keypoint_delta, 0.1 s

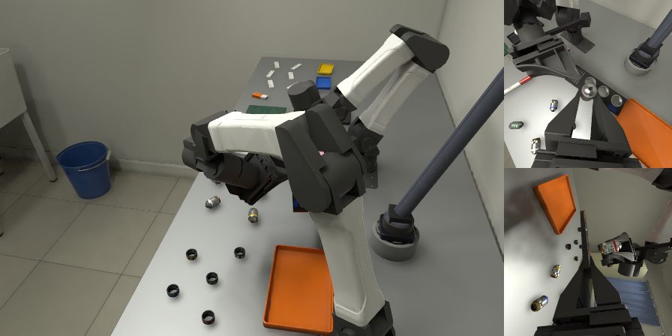R 93 549 747, -45 21 -87, 0 -97 -24, 7. L 63 511 695, 62 62 47, 41 25 -88, 23. Camera 687, -2 59 81, 100 3 0

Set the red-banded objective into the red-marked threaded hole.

R500500500500492499500507502 L509506500508483512513492494
